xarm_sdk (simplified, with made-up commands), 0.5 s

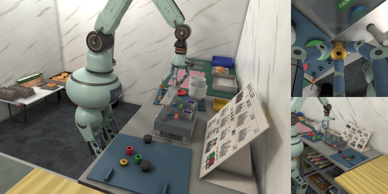R 444 16 195, 0 1 -100, -93 -37 -1, 24, tips 0 -20 146, 17 8 146, -18 10 146. Base. Camera 604 -993 543, -29 87 -41, 94 34 5
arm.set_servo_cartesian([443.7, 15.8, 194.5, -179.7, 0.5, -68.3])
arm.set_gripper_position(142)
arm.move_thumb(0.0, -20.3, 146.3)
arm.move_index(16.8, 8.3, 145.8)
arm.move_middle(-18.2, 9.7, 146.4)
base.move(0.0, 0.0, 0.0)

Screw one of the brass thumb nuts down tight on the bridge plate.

arm.set_servo_cartesian([443.4, 16.7, 198.1, -179.6, 0.4, -32.4])
arm.set_gripper_position(182)
arm.move_thumb(0.0, -23.3, 146.3)
arm.move_index(19.8, 10.3, 145.8)
arm.move_middle(-20.5, 11.8, 146.4)
base.move(0.1, 0.0, 0.0)
